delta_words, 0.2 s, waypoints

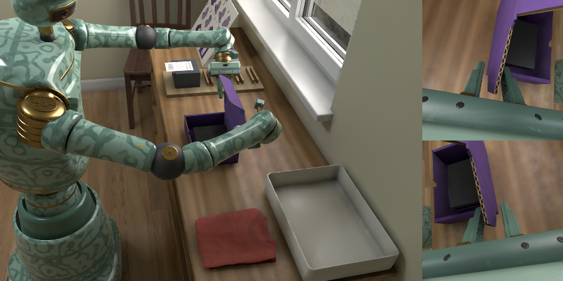R 142 799 973, -16 74 66, 98 3 20, 28. L 90 798 1222, 10 76 -65, -98 -4 -19, 28. Base. Camera 931, 3 64 77, 100 -4 0

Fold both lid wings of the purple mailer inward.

R right 1 tipaway 0 L right 0 tipaway 0 B500500500
